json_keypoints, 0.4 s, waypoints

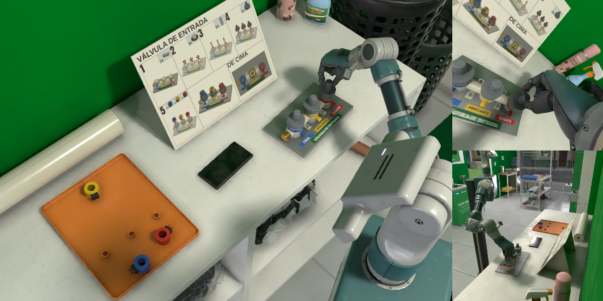R 296 -693 1009, 3 -2 -100, 92 -38 4, 0, tips 5 38 124, 27 56 126, 7 45 69, -10 42 62, -22 41 56. Base. Camera 147 392 2127, 23 -54 -81, -91 -41 1
{"arm": {"points": [291.9, -690.0, 1128.7, 286.8, -688.7, 1008.4, 305.3, -696.4, 1009.2], "thumb": [4.5, 37.5, 124.2], "index": [26.9, 56.3, 125.5], "middle": [6.7, 44.9, 69.4], "ring": [-9.8, 42.1, 62.4], "little": [-21.6, 40.9, 55.5]}, "base": [0.0, 0.0, 0.000]}

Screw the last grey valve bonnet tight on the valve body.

{"arm": {"points": [291.6, -690.0, 1128.8, 286.5, -688.7, 1008.5, 305.0, -696.4, 1009.3], "thumb": [15.7, 44.4, 122.2], "index": [20.9, 47.7, 121.9], "middle": [6.7, 44.8, 69.4], "ring": [-9.8, 42.1, 62.1], "little": [-21.2, 40.9, 55.0]}, "base": [-0.1, 0.0, 0.000]}
